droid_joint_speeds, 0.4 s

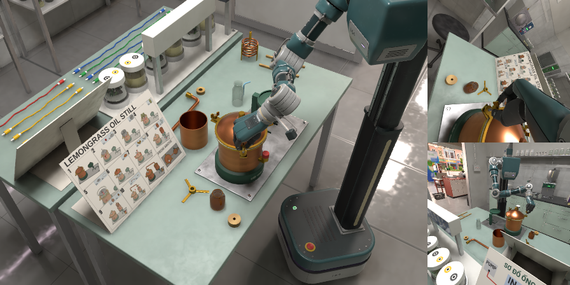R joints 33 0 -64 96 -8 -99 46, 475 121 234, 4 -26 -97, 99 17 -1, 1, tips 15 36 125, 16 60 125, 7 44 66, -10 42 60, -22 41 54. Torso joints 895. Base. Camera 745 1028 1250, -13 -67 -73, -98 20 -1

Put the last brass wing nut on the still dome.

[-0.01, 0.01, 0.00, 0.00, 0.00, 0.01, 0.00, 1.00, 0.000, 0.000, 0.000, 0.000, 0.000, 0.000, 0.000, 0.000, 0.000, 0.000, 0.000, 0.000, 0.000, 0.000, 0.000, 0.000, 0.000, 0.000, 0.000]
